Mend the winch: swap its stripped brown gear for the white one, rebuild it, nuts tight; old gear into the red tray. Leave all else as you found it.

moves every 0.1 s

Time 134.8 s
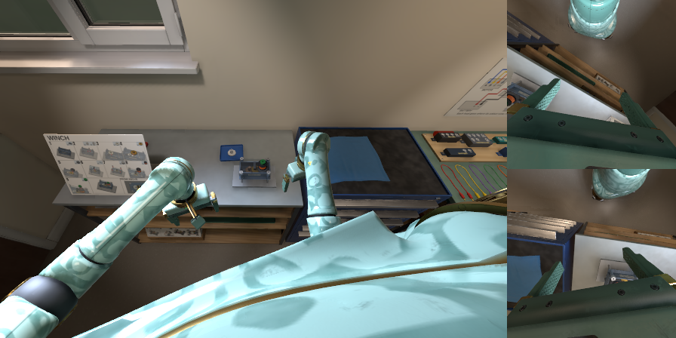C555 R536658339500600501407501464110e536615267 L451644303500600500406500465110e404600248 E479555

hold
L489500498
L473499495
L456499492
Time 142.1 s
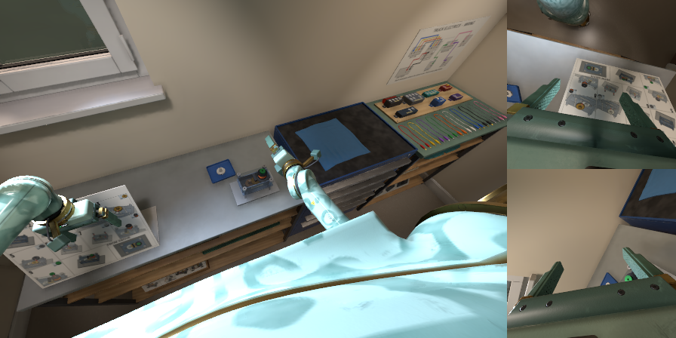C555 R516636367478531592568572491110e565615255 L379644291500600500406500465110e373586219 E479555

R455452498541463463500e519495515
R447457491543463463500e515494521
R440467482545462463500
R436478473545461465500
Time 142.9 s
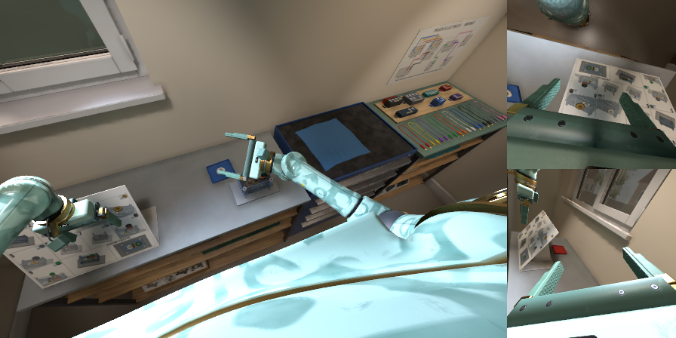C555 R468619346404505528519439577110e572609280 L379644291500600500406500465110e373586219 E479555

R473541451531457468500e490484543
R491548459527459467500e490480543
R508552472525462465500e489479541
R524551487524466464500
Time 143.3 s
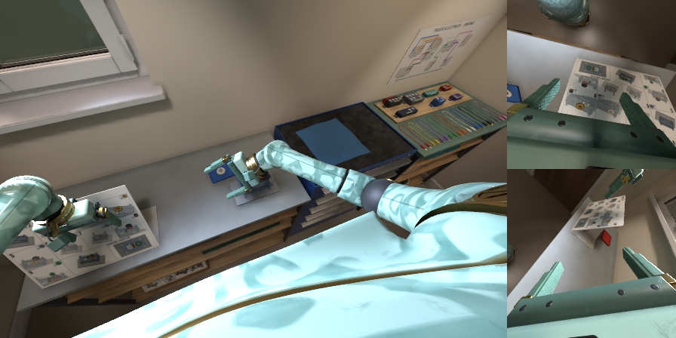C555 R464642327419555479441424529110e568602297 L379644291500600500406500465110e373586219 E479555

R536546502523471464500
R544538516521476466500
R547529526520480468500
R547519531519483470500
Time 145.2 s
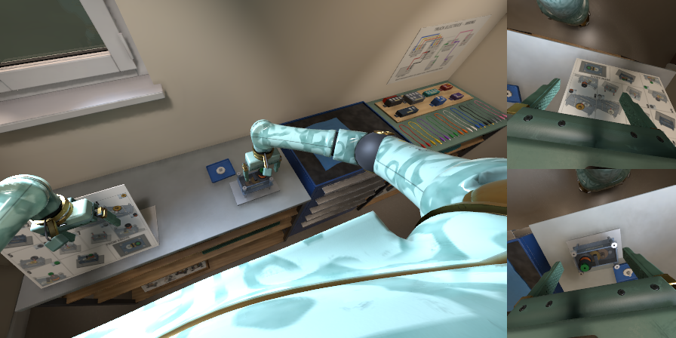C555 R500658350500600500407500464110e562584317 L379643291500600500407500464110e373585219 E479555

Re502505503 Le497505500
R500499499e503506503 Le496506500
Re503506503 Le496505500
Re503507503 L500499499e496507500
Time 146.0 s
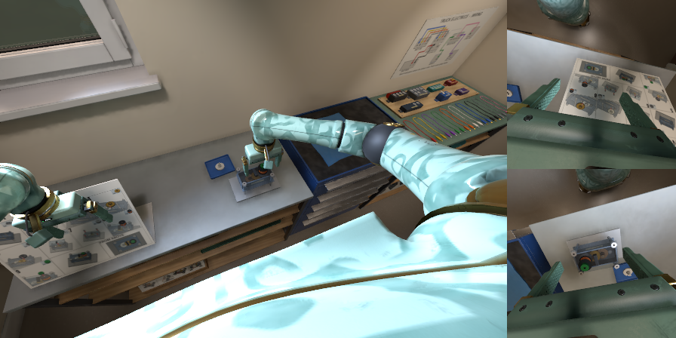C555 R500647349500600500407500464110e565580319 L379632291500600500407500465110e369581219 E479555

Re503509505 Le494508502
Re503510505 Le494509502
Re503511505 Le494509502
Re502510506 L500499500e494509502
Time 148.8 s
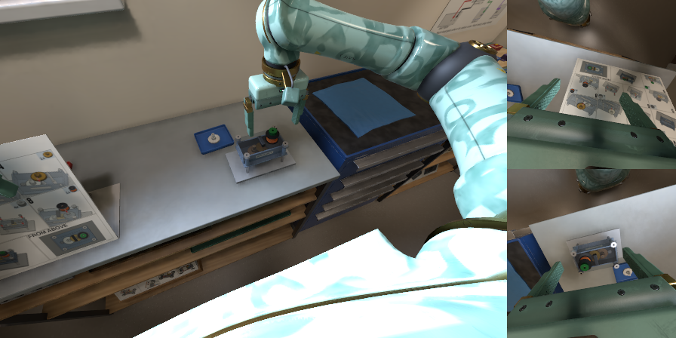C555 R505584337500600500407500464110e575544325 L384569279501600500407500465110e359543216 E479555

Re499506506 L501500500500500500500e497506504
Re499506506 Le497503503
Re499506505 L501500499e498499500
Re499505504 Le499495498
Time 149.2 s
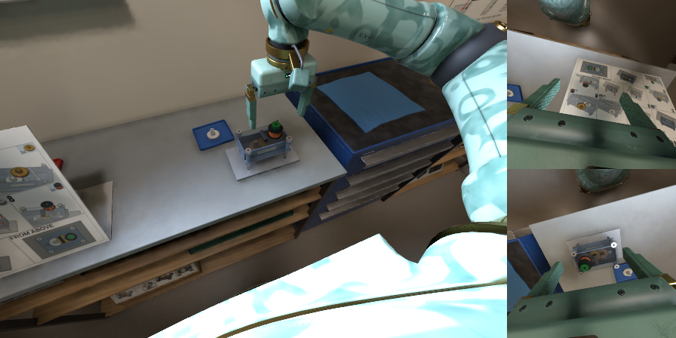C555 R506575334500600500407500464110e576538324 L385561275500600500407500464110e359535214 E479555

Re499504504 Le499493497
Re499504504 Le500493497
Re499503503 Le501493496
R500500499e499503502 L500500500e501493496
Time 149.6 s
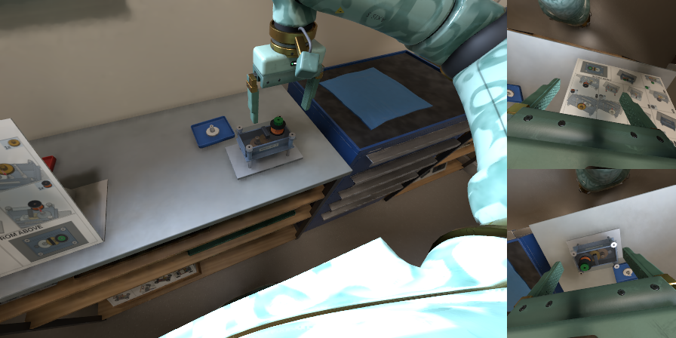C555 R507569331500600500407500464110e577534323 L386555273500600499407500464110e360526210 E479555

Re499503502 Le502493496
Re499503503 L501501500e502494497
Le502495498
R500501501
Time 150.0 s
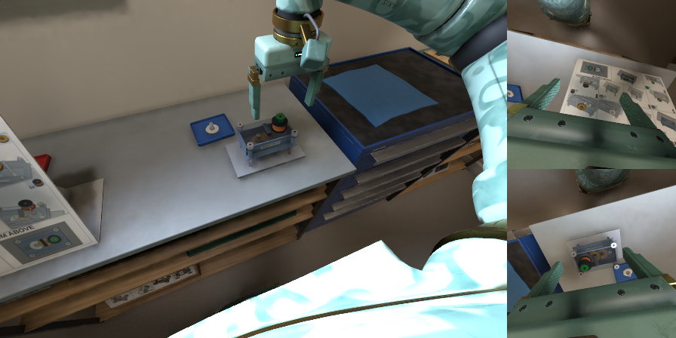C555 R508566329500600500407500464110e577531323 L387551271500600499407500464110e361520207 E479555

Re499501501 Le502495497
hold
hold
L500500500500501500500
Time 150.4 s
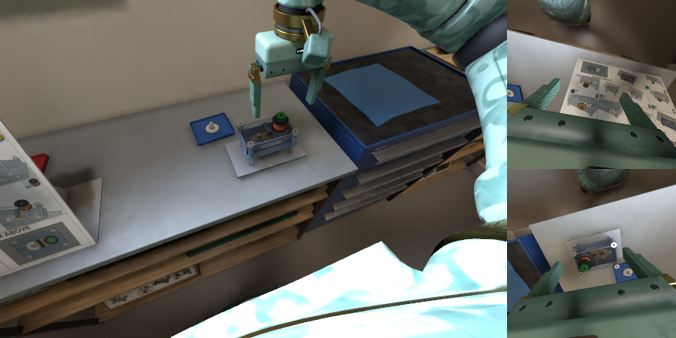C555 R508564329500600500407500464110e577530322 L387550271500600499407500464110e362517206 E479555

hold
hold
hold
R501502507500516500460
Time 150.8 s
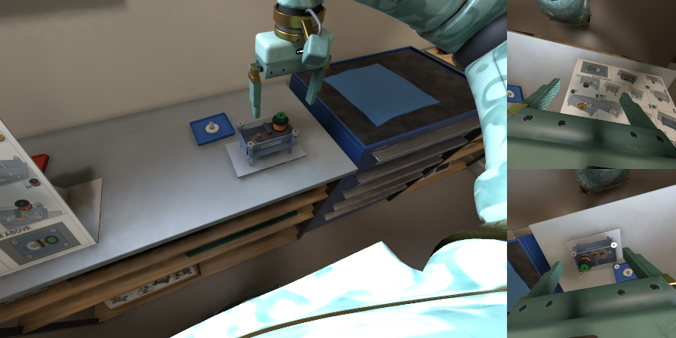C555 R508564329500600500407500464110e577530323 L387550271500600499406500465110e362517206 E479555

R501504516500532500460
R501510526500544500460e499498500
R501517532500552500464e498502501
R501521534500556500500e496504502
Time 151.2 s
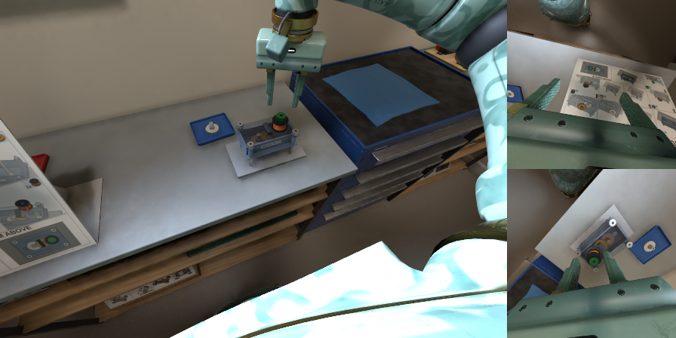C555 R508568338500600500401500513043e577529323 L387550271500600500406500465110e362517206 E479555

R502521531501555500500e496503502
R502518522501548500500e498501501
R501513513501538500500e498495500
R500507506501522500500
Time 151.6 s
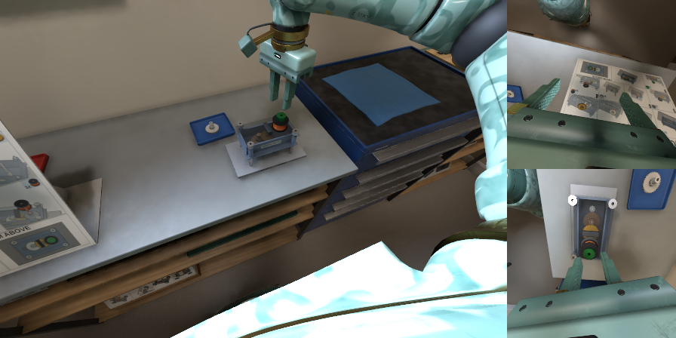C555 R509577349501600499442501581034e575528323 L387550271500600499406500465110e362517206 E479555

hold
hold
hold
R504508496500500501500
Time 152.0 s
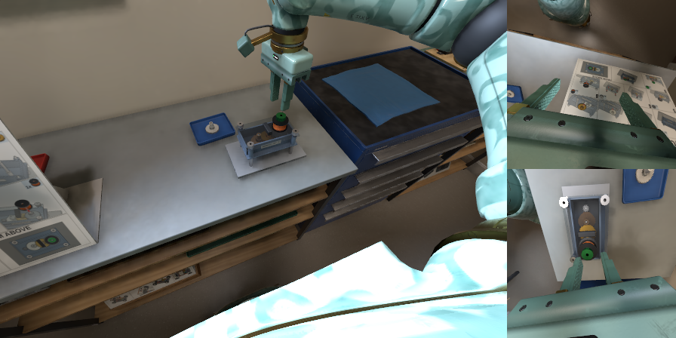C555 R509577350500600500447500585034e575528323 L387550271500600499406500465110e362517206 E479555

R507515493
R507511495 L501499500
hold
R500500499
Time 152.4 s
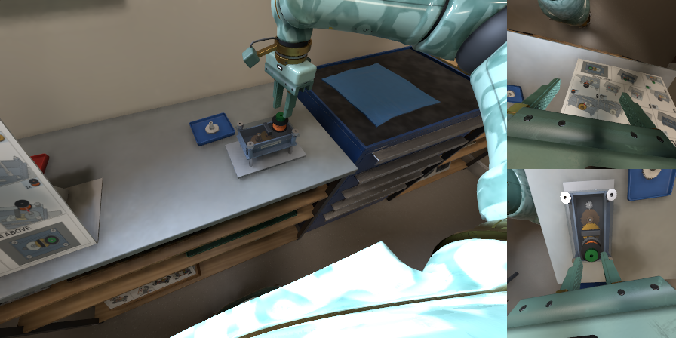C555 R511581348500600500447500585034e578531322 L387550271500600499406500465110e362517206 E479555

hold
R500502500
R500511500
R500519499
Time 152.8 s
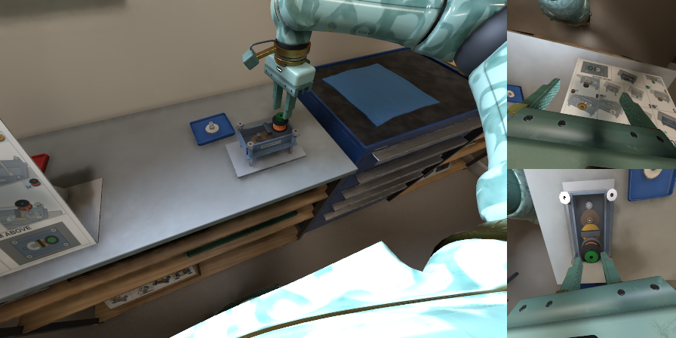C555 R511582348500600500447500585034e578532322 L387550271500600499406500465110e362517207 E479555

R500515499
hold
hold
hold
hold
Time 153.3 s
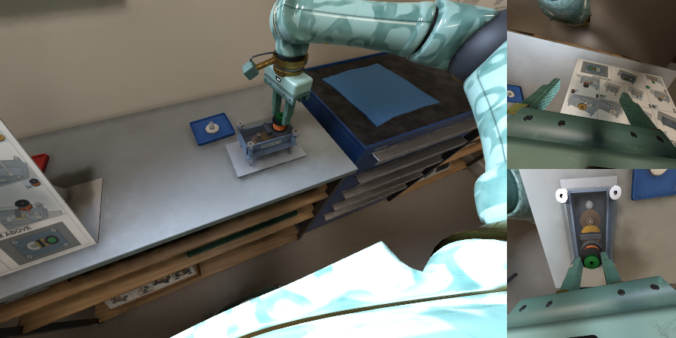C555 R511587348500600500447500585034e578534322 L387550271500600499406500465110e362517207 E479555

R500500500500475500483
R501500500500450500500
R501500500500441500500
R501499500500440500500
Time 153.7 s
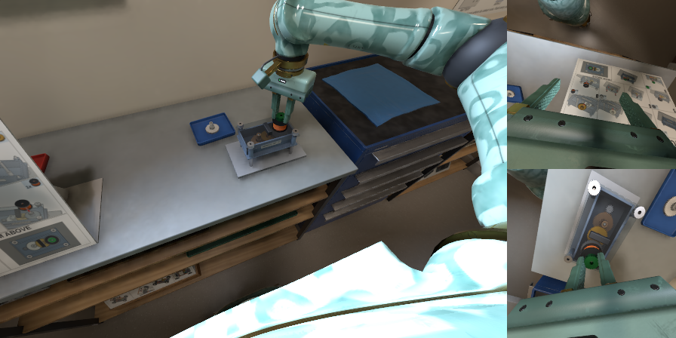C555 R511587348500600500415500553023e578537323 L387550271500600499406500465110e362517207 E479555

R500499500500439500500e498517501
R500499500501439500492
R500499500501440501500
R500499500500440501500
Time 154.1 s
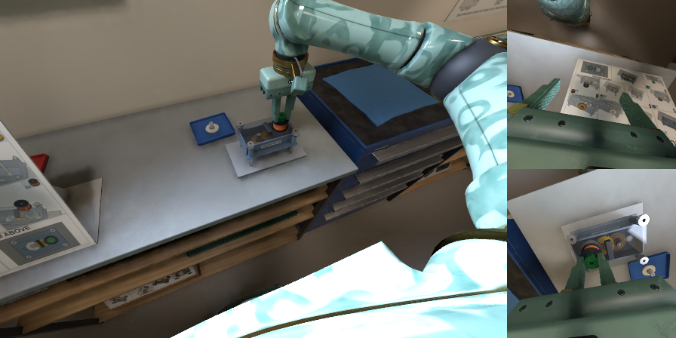C555 R511587348500600500410500456023e578543323 L387549271500600499406500465110e362517206 E479555

R500499499500440500500
R500499499500439501500e496518499
R500499499500439501500
R500499499500440501500
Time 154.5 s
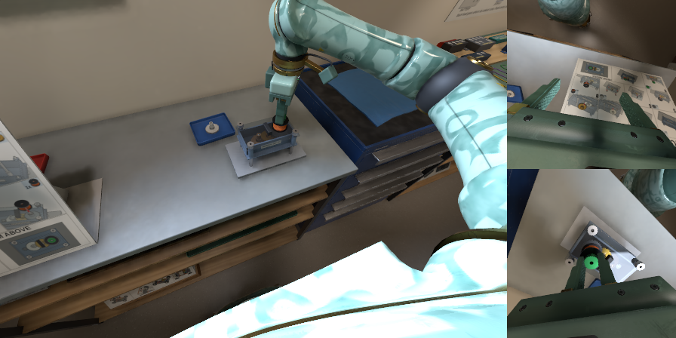C555 R511587348500600500468500405023e576550322 L387550271500600499406500465110e362517206 E479555

R500499499500440501500
R500499499500440501500
R500499499500440501500e498506500
R500499499500440501500e500500500
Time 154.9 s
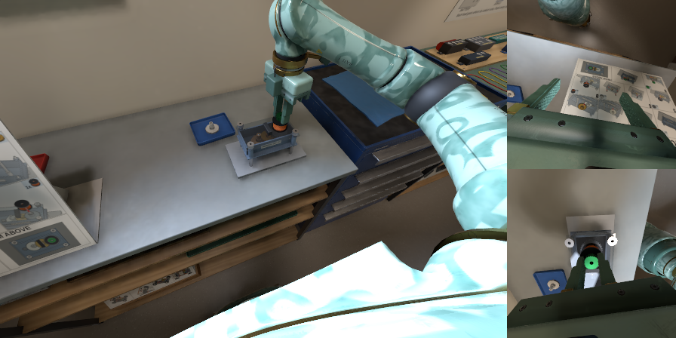C555 R511587348500600500553500415023e575555322 L387550271500600499406500465110e362517206 E479555

R500499499500440500500e501498500
R500499499500440500500e500499500
R501499499500439500500e501500500
R501499499500439501500e500500500
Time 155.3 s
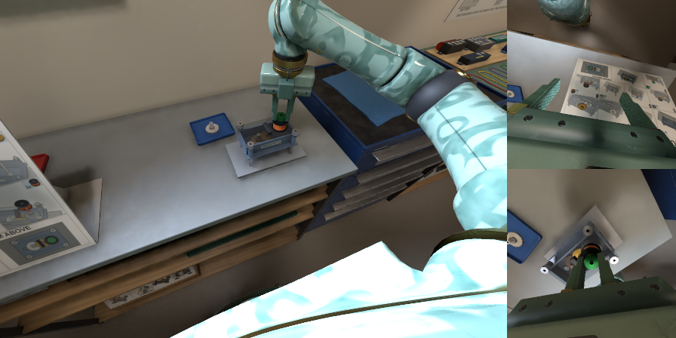C555 R511587348500600500599500488023e575554322 L387550271500600499406500465110e362517206 E479555

R501499498500440501500e500501500
R501499498500440500500e500501500
R501499499499439500500e500500500
R501499499499439500500e500499500
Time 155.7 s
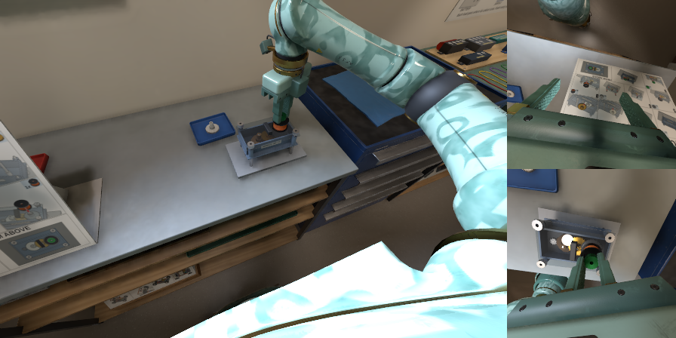C555 R511587348500600500563500578023e575554322 L387550271500600499406500465110e362517206 E479555

R501499499500440500500e501499500
R501499499500444500500
R501499499499465500500
R501499499499487500500
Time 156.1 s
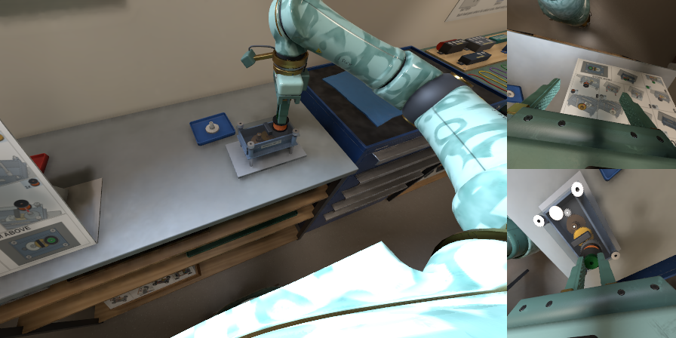C555 R511587348500600500494500600023e574556322 L387550271500600499406500465110e362517206 E479555

hold
hold
R501499499500525500511
R501499499500550500500
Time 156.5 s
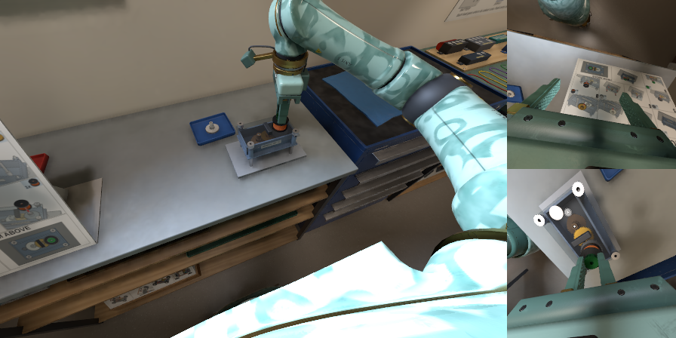C555 R511587348500600500505500600032e574555322 L387550271500600499406500465110e362517206 E479555

R501499499500560500500
R500499500500560500500
R500499500500560500500
R500499500500560500500
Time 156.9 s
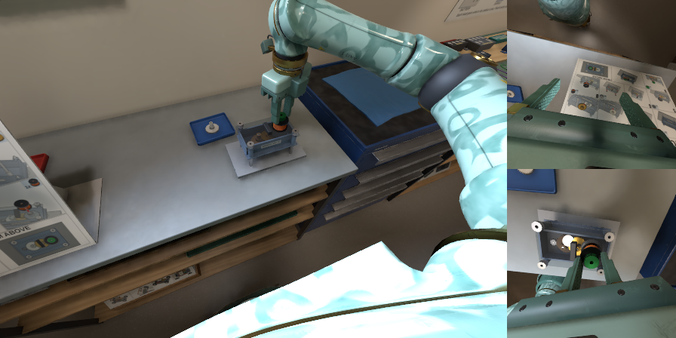C555 R511587348500600500580500559034e577547323 L387550271500600499406500465110e362517206 E479555

R500499500500560500500
R500499500500560501500
R500500500500560501500
R501500499500560500500
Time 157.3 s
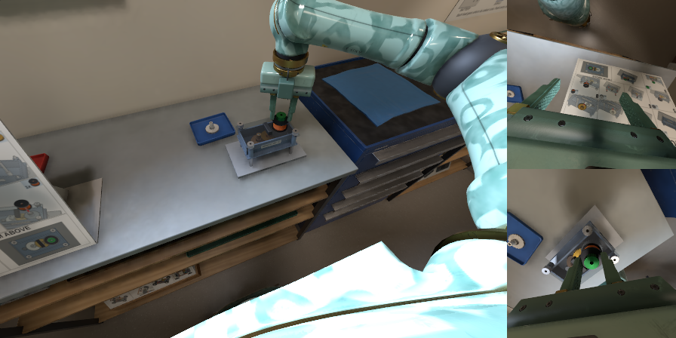C555 R511587348500600500597500475034e578541323 L387550271500600499406500465110e362517207 E479555

R501499499500560500500
R500499499500560500500
R500499500499560500500
R500499500499560500500
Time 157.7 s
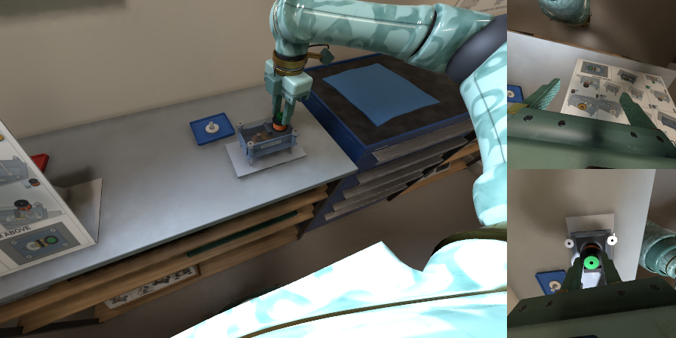C555 R511587348500600500541500409034e578535322 L387550271500600499406500465110e362517207 E479555

R500499499500560500500
R500499499500560500500
R500499500500560500500
R500499500500560500500
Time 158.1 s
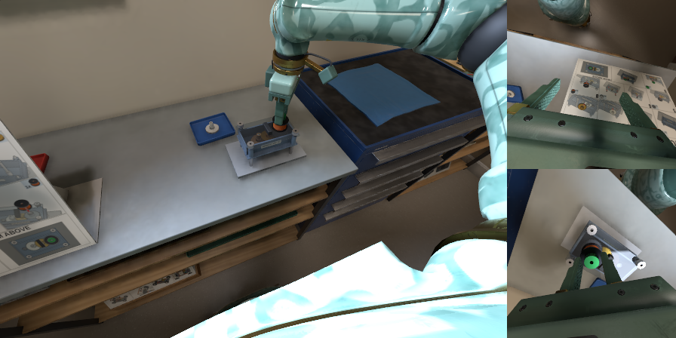C555 R511587348500600500465500406034e578529322 L387550271500600499406500465110e362517207 E479555

R500499499500560500500
R500499499499560500500
R501500500500560500500
R501500500500560500500
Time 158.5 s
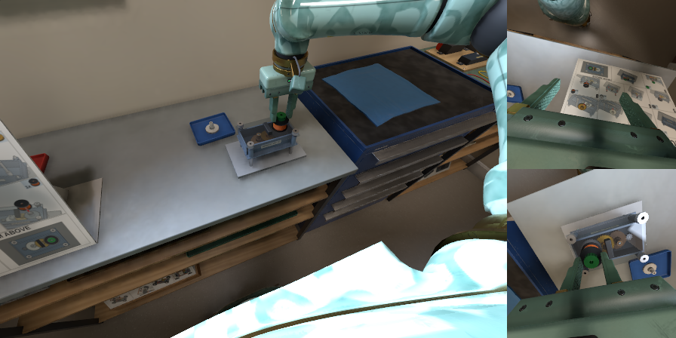C555 R511587348500600500402500479034e577523321 L387550271500600499406500465110e362517206 E479555

R500499499500560501500
R500499499500560501500
R500499499500560500500
R500499500500556500500
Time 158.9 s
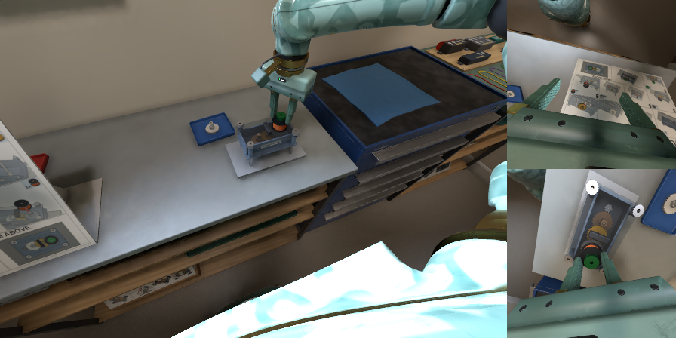C555 R511587348500600500423500563034e576517320 L387550271500600499406500465110e362517206 E479555

R500499500500535500500
hold
R501499500500502500500
hold
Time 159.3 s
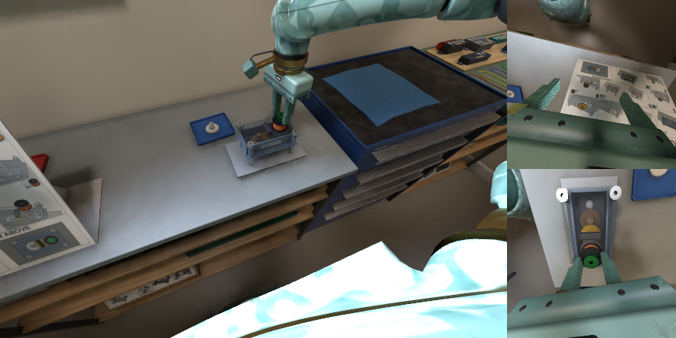C555 R511587348500600500446500584034e575514320 L387550271500600499406500465110e362517206 E479555

hold
R500500499500474500483
R500500499500450500500
R500500500500440500500
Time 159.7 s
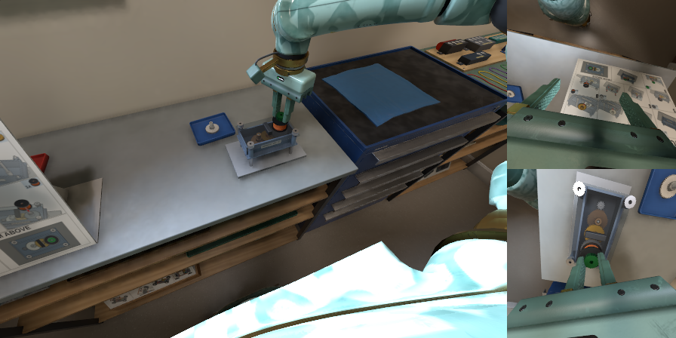C555 R511587348500600500420500560023e576517320 L387550271500600499406500465110e362517207 E479555

R500500499500440500500
R500500499500440500492
R500500499500440500500
R500500499500440500500
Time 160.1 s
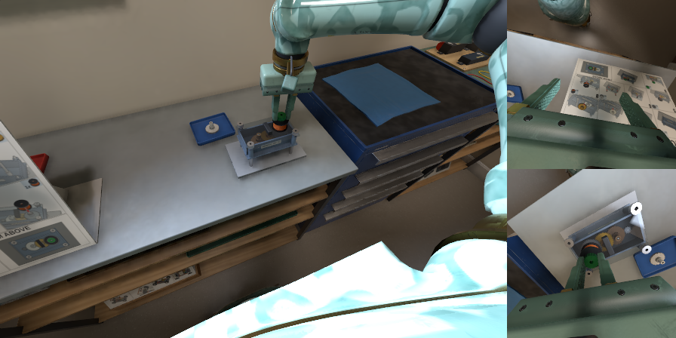C555 R511587348500600500403500476023e577524321 L387550271500600499406500465110e362517206 E479555

R500500499500440500500
R500500499500439500500
R500500499500439501500
R501500499500440501500
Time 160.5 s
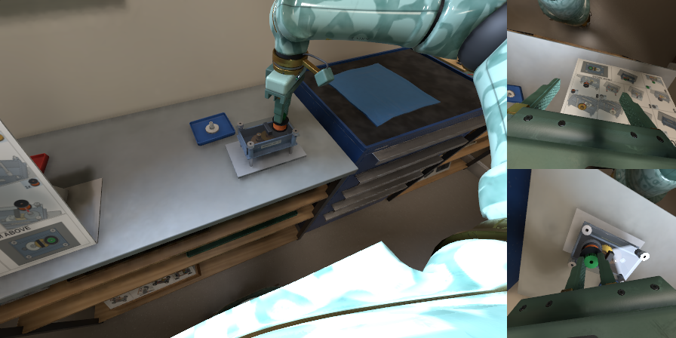C555 R511586348500600500449500414023e578530322 L387550271500600499406500465110e362517206 E479555

R501500499500440500500
R501500499500440500500
R500500499500440500500
R500500499500440500500
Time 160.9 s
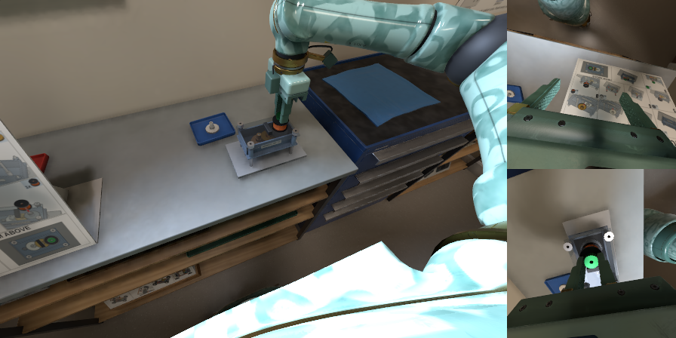C555 R511586348500600500545500411023e578536323 L387550271500600499406500465110e362517206 E479555

R500500499500440500500
R501500500500440500500
R501500500500440500500
R500500500500440500500
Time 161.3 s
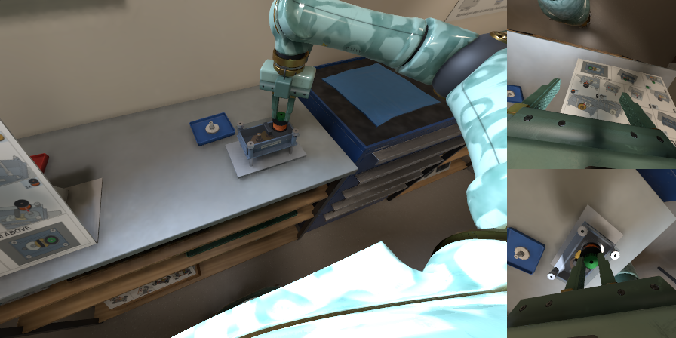C555 R511586348500600500598500479023e578542323 L387550271500600499406500465110e362517207 E479555

R500500500500440500500
R500500500500440500500
R500500500500440500500
R500500499500440500500
